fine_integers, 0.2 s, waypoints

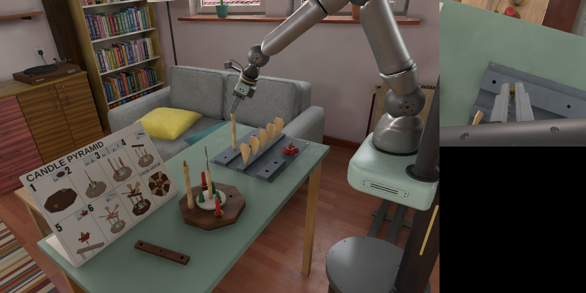R 572 222 198, 42 18 -89, 39 -92 -1, 6. Base. Camera -86 1103 642, 56 -67 -48, -79 -61 -7
57236,22219,19821,-29061,-5843,-6932,608,0,0,0

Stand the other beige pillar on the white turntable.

56669,23579,21721,-28929,-6211,-6899,10,2,14,0
